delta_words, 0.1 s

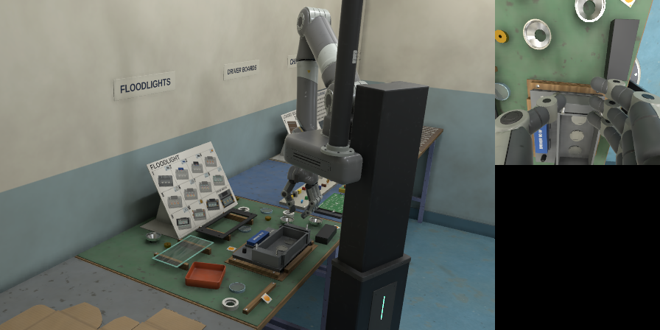R 225 706 1692, -1 100 -1, 88 0 -47, 34, tips 0 -29 176, 30 27 178, 0 28 178, -30 28 178. Base. Camera 830, 1 31 95, 100 -4 0

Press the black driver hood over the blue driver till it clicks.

R right 55 down 9 away 14 ccw 1 open 1t500500500i500500500m500500500r500500500 B500500500
